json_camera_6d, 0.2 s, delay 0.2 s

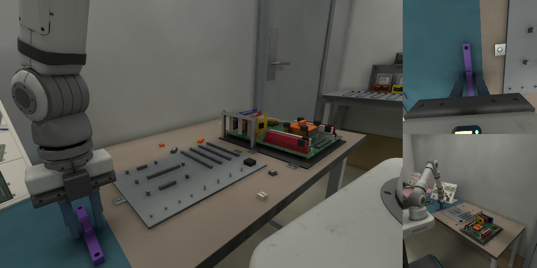R -199 156 354, 3 95 32, 78 -22 58, 27. Base. Camera 268, -3 -95 -32
{"arm": {"position": [-0.199, 0.156, 0.354], "rotation": [-0.620, -0.232, 0.750, 0.784, -0.219, 0.581], "gripper": 0.027}, "base": [0.000, 0.000, 0.000]}

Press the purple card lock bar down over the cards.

{"arm": {"position": [-0.199, 0.160, 0.355], "rotation": [-0.620, -0.233, 0.749, 0.784, -0.218, 0.581], "gripper": 0.000}, "base": [0.000, 0.000, 0.000]}
